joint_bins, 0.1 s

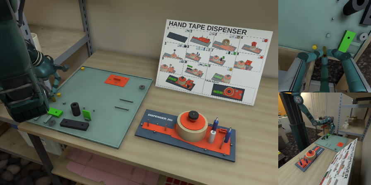R joints -49 22 82 -36 -85 -118, 425 297 59, 0 0 -100, -96 27 0, 10, tips 0 -13 152, 12 7 153, -11 6 153. Torso joints 731. Base. Camera -103 -281 614, 73 27 -63, 33 -94 -1

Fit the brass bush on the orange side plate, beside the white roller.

128 128 128 128 128 128 0 128 130 127 125 126 125 131 126 126 128 128 128 128
